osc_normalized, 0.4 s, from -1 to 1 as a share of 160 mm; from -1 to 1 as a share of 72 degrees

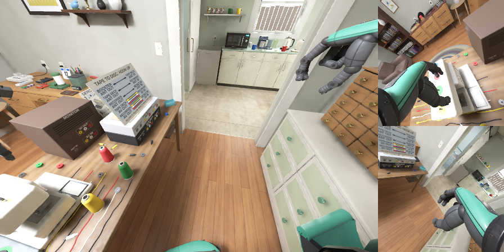R 316 -398 544, 14 0 -99, 99 0 14, 44, tips 16 17 125, 24 76 125, 6 76 125, -10 40 66, -21 39 59. L 476 468 337, 0 0 -100, -32 -95 0, 64, tips 15 -7 124, 24 -86 125, 6 -86 125, -10 -40 66, -21 -39 59. Base. Head -15 38. Camera 105 -23 657, 73 -21 -65, -27 -96 1

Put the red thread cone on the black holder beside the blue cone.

[0.000, 0.000, 0.000, 0.000, 0.000, 0.000, 0.08, 0.000, 0.000, 0.000, 0.000, 0.000, 0.000, 0.000, 0.000, 0.000, 0.000, 0.000, 0.000, 0.000, 0.000, 0.000, 0.000, 0.000, 0.000, 0.000, 0.000, 0.000, -0.34, 0.000, 0.000, 0.000, 0.000, 0.000, 0.000, 0.000, 0.000, 0.000, 0.000, 0.000, 0.000, 0.000, 0.000, 0.000, 0.372, -0.108, 0.020, 0.000, 0.000]
